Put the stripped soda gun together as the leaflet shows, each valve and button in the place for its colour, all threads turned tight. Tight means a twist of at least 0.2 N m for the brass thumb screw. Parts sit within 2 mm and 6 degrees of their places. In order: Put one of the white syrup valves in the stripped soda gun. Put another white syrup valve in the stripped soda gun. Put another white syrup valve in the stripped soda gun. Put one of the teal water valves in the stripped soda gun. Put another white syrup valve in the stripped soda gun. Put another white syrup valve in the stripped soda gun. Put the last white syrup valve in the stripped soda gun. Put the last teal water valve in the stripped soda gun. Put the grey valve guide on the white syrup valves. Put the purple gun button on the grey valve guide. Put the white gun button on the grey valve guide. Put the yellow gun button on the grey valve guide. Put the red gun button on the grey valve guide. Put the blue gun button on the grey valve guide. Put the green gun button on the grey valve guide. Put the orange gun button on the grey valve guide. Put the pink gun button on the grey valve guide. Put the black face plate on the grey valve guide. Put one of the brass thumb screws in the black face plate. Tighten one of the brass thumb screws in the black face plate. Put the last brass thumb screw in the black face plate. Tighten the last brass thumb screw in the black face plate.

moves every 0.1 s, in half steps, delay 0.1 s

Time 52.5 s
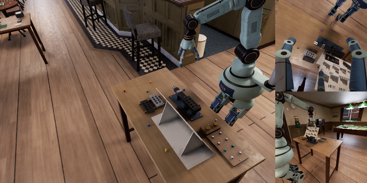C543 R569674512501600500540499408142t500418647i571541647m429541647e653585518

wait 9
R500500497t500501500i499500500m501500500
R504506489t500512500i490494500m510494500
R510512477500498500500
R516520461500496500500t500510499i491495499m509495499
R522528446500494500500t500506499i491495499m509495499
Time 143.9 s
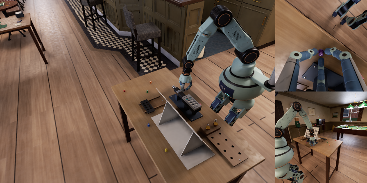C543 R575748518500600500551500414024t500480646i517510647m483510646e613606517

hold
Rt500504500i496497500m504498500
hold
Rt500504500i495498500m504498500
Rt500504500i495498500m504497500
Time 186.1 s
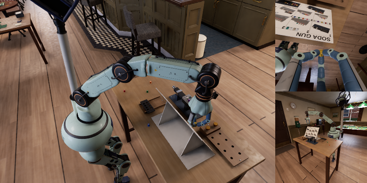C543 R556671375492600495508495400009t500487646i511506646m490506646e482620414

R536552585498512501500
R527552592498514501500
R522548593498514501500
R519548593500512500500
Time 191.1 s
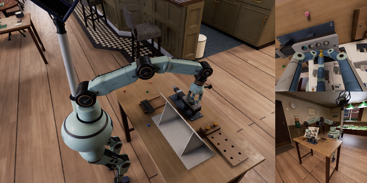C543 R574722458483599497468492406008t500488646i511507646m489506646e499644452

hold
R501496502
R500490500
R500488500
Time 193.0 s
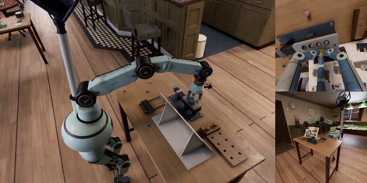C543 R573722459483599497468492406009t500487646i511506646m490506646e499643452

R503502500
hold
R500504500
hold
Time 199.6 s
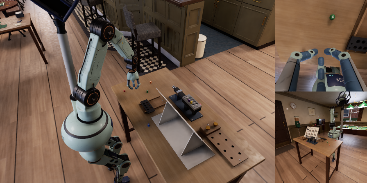C543 R470732516499600498509498400020t500482646i516509647m485509647e445596476

R430514537502492499500
R440512533502494499500
R454514525503496500500
R469516518
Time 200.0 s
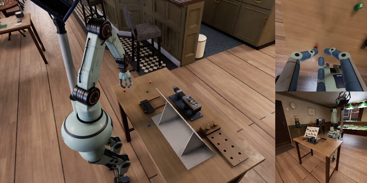C543 R457735523500600499514499401020t500482646i516509647m485509647e441597482

R484518509501498502500
R495516504
R500508500
hold
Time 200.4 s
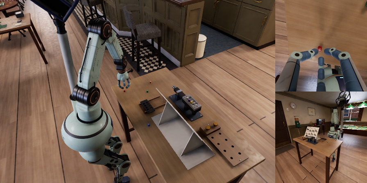C543 R454738524500600500514500401020t500482646i516509647m485509647e441599484

hold
R494512499t500498501i501501500m498501500
R490526500
R490536500
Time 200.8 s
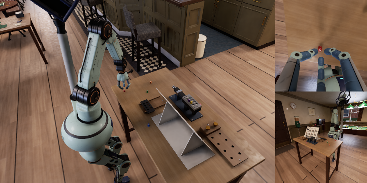C543 R453741524500600500514500401022t500481647i516510647m484509647e442600486

R493538500
R497530500
R500520500
R500508500
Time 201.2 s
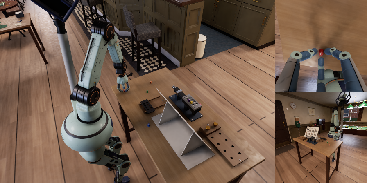C543 R452747524499600500514500401023t500480647i517510647m483510647e444604491

hold
hold
Rt500506500i495497500m504497500
hold
Rt500506500i495497500m505497500
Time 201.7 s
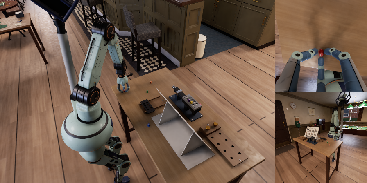C543 R452748524500600500514500401016t500485647i514508647m485508647e444604491

Rt500506500i495497500m505498500
Rt500506500i495497500m505498500
Rt500501499i499499499m503499500
Rt500505497i494496496m505497497
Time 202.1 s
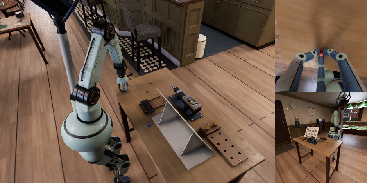C543 R452748524500600500514500401010t500488648i512508648m489507648e444604491

Rt500508495i490493493m509495494
R500498500t500509495i488493493m510494493
R500486500t500507497i491494495m507495496
R502470499
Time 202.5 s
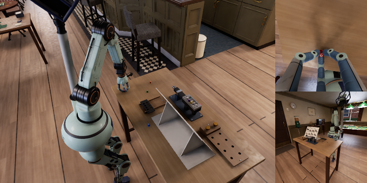C543 R452747524500600500514500401009t500488647i511507647m489506646e443603491

R510452493500502500500m507496496
R522442486500504500500m508496496
R550450470498506501500
R579466456497508502500t500508496i490493494m509495495
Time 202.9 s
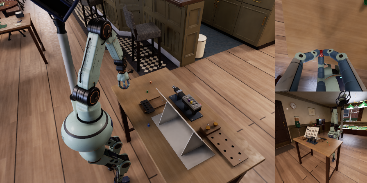C543 R458736521499600500512500401009t500488647i511507647m489506646e442597481

R593478448495510504500t500509496i489492494m510494495
R596480445497510502500t500510495i488492493m511494494
R598480444497512502500
R596482445497510502500
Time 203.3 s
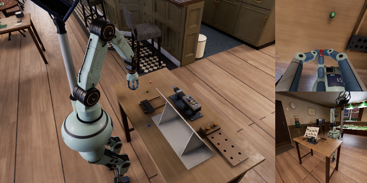C543 R478731509496600499504499400008t500488647i511507647m490506646e448596473

R598482444497510502500
R598482444497510502500
R595482447497510502500
R595482447496510501500
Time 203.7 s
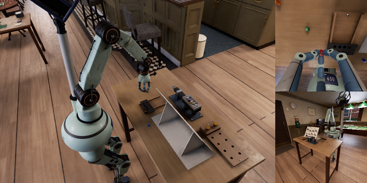C543 R499727497493600498496497400008t500488647i511507647m490506646e456598467

R598480444496510501500
R596482445497510502500
R598482444497510502500
R596482445497510502500
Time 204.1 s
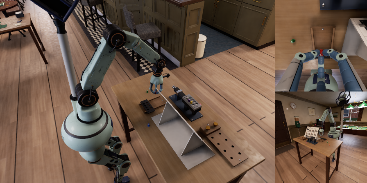C543 R521723485491600496489495401008t500488647i511507647m490506646e465603463

R595482447498510501500
R596480445498510501500
R596480445497510502500
R598482444498510504500
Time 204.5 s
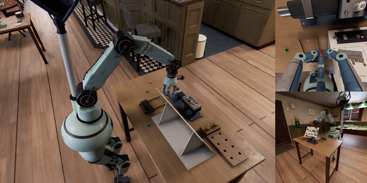C543 R541719474488599496481494402008t500488647i511507647m490506646e476611459

R596482445498510504500
R596482445498510501500
R592482446498510501500
R589484449498510501500
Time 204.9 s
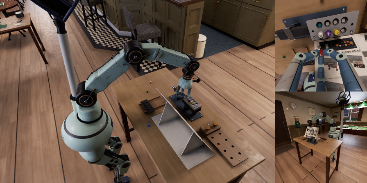C543 R562715462485599496474493404008t500488647i511507647m490506646e489625454

R578494457498508501500i489491493
R565504464498508501500
R538520477498506501500
R516534488
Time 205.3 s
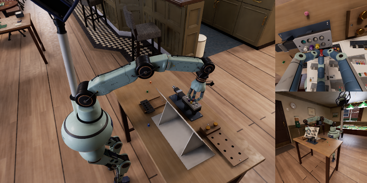C543 R576715454483598497469491405008t500488647i511507647m490506646e500645449

R504532495500502500500t500509496i490492494m509495495
R499520498t500507496i492493495m507496496
R500510500
hold
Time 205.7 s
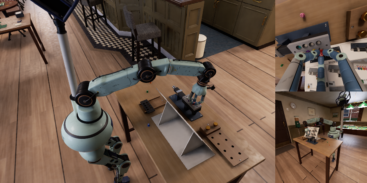C543 R576720453483598497468491406009t500488647i511506647m490506646e500647449

hold
hold
hold
R498500501
R498502501
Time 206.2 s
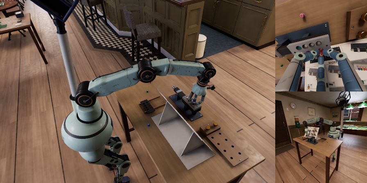C543 R576720454483598497468491406009t500488647i511506647m490506646e500647449

R498504501
R498508501
R500506500
R500506500
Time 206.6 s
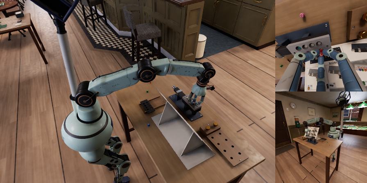C543 R576721454483598497468491406009t500488647i511506647m490506646e500647449

R502504499
R503502500
R503502500
hold
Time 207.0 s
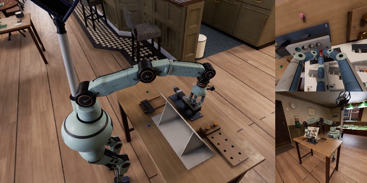C543 R576722454483598497468491406009t500488647i511506647m490506646e501648449

R501502502
R500502500
hold
hold
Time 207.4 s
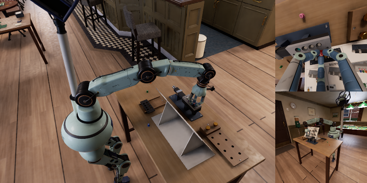C543 R576723454483598497468491406009t500488647i511506647m490506646e501648449

hold
Rt500504499i496497498m503498499
Rt500501500i499500500m501500500
Rt500498500i502501500m498501500
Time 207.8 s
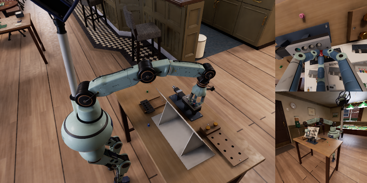C543 R576723454483598497468491406010t500487647i512507647m489506647e501648449

Rt500496499i504502499m497502499
Rt500496499i504502499m496502499
Rt500497500
Ri501501500
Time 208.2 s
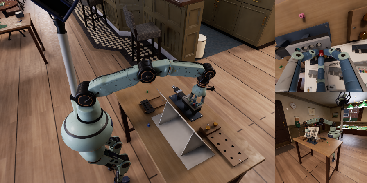C543 R576723454483598497468491406018t500483647i516509646m485508646e501648449

Rm499501501
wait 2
R503486500
R503470500500498500500
R494454499500494500500
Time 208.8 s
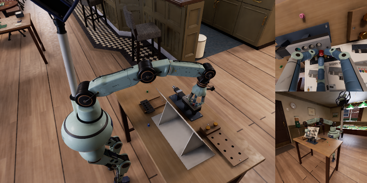C543 R576720454483598497468491406020t500482647i516509647m484509647e501648449

R479442496499490498500
R454438492500482497500
R426436488500474497500
R414434485500470497500
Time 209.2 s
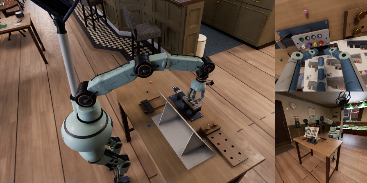C543 R570708453485599495478492403020t500482647i516509647m484509647e491627449

R411432484500470497500
R411432484502470499500
R412434483502470499500
R414434482502470499500
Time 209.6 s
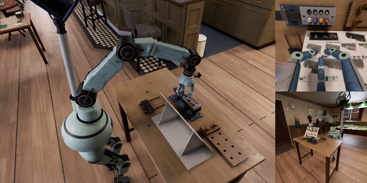C543 R551694449489599493501493400020t500482647i516509647m484509647e471604448

R412436483502470499500
R408440481502470499500
R407446479503470500500
R405456473503470500500
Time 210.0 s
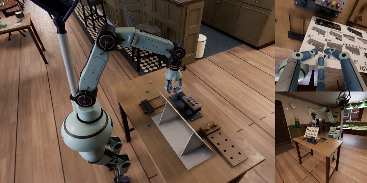C543 R531681445494600493523494403020t500482647i516509647m484509647e449590447

R403470470503470500500
R406500471503470500500
R414530469503470500500
R438564477503470500500
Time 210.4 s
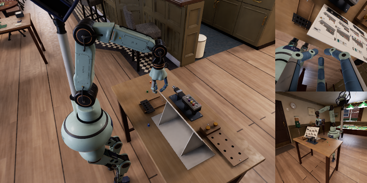C543 R511677439497600494545496411020t500482647i516509647m484509647e429584446

R458590484502470499500
R474606489502470499500
R484608492503470500500
R489606496503470500500
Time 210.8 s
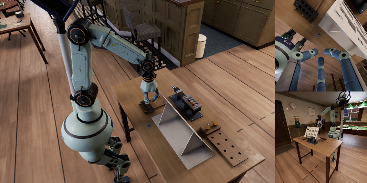C543 R502697435499600496564498423020t500482647i516509647m484509647e433585445

R493608498503470498500
R496604498503472498500
R496596498504474499500
R499586498504476499500
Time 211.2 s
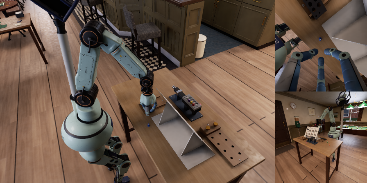C543 R500720435499600498579499438020t500482647i516509647m484509647e449590444

R500572500502480499500
R500558500502486499500
R500544500502490499500
R500532500
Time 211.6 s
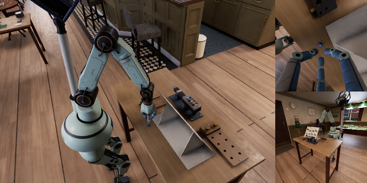C543 R500735434500600500586500449020t500482647i516509647m484509647e460596442

R500520500
R500508500500498500500
R500502500
hold
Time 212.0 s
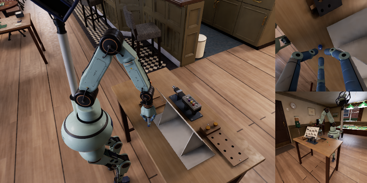C543 R500739434500600500587500451020t500482647i516509647m484509647e462597442

hold
hold
R498512501t500498500i502501500m498501500
R496526501
R496536501
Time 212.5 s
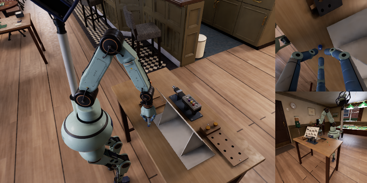C543 R500741434500600500587500451022t500481647i517510646m484509647e465599442

R497536500500500497500
R500528500
R500518500
R500508500
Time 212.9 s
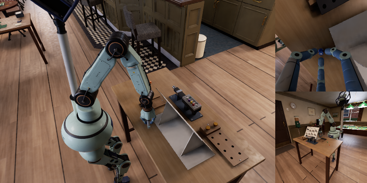C543 R499747434501600500587499451024t500480647i518510647m483510647e470603442

hold
hold
hold
Rt500506500i496497500m505497500
hold
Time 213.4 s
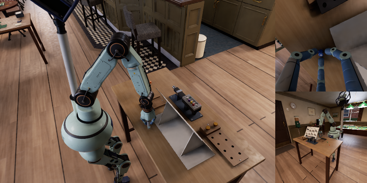C543 R499748434501600500587499451024t500481647i518510647m483510647e470603442

Rt500506500i496497500m505497500
Rt500506500i495497500m505497500
Rt500506500i495498500m505497500
Rt500502499i498499499m502499499
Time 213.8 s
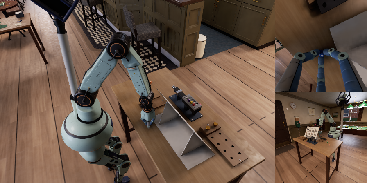C543 R499748434501600500587499451011t500488647i513507647m488507647e470603442

Rt500504497i495497496m506497496
R500502500t500507495i490494494m510494493
Rt500509495i488493493m512493493
Ri489494494m511494494
